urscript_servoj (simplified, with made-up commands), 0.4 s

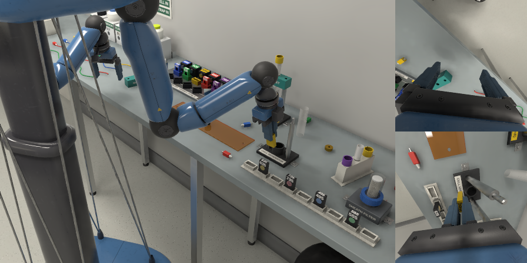R joints 71 3 121 4 -113 53, 223 -574 103, 13 -16 -98, 84 -51 20, 11. L joints -13 11 108 0 -110 13, 504 117 86, 15 -4 -99, 0 100 -4, 94. Torso joints 721. Base. Camera -845 -616 824, 80 21 -56, 26 -97 0
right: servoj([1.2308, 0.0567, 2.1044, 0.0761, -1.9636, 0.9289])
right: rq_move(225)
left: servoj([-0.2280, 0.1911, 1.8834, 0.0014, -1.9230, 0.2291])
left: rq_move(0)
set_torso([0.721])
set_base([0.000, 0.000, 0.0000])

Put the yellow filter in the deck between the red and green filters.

right: servoj([0.9457, -0.0321, 2.2045, 0.0332, -1.9584, 1.1957])
right: rq_move(255)
set_base([0.000, 0.000, -0.0003])
